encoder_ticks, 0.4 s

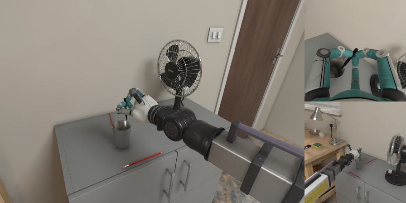R joints -12 39 61 0 -7 86, 818 158 197, 97 20 -12, 21 -98 7, 5, tips 0 -15 132, 7 5 132, -7 4 132. Torso joints 546. Camera 306 381 475, 75 -49 -44, -53 -85 6
1915,39,61,2047,1971,3030,5,0,-15,132,7,5,132,-7,4,132,546

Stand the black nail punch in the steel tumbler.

1915,38,61,2049,1980,3027,0,0,-13,131,3,2,129,-3,2,129,499
